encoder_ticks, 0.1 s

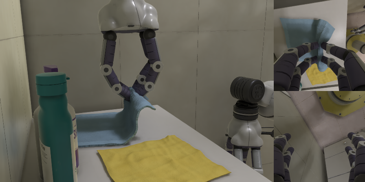R joints -4 19 -26 125 16 -112 -56, 397 -259 515, 0 0 -100, 0 100 0, 202, tips 29 -117 235, 29 116 235, -29 116 235, -29 -116 235. L joints 92 12 -88 76 -88 93 -98, 754 14 905, -2 -1 -100, -95 -31 2, 2, tips 29 15 233, 29 -13 232, -29 -13 233, -29 15 233. Torso joints 582. Camera 625 716 1063, 16 -96 -22, -99 -16 -2
2002,2259,1755,3467,2229,775,1411,202,29,-117,235,29,116,235,-29,116,235,-29,-116,235,3092,2185,1050,2918,1051,3108,938,2,29,15,233,29,-13,232,-29,-13,233,-29,15,233,582

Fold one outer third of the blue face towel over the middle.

2001,2259,1756,3468,2229,776,1411,202,29,-117,235,29,116,235,-29,116,235,-29,-116,235,3075,2185,1038,2915,1031,3088,934,0,29,9,231,29,-4,229,-29,-4,229,-29,4,229,581
